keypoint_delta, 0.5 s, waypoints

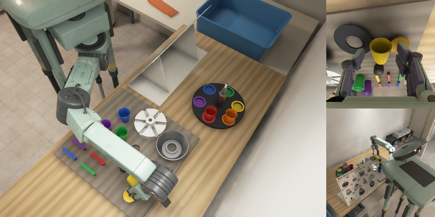R -45 875 231, -26 94 23, -68 -1 -73, 66. Base. Camera 1826, 3 85 53, 100 -4 0

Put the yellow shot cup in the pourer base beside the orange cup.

R496514502482499481518500521 B500500500
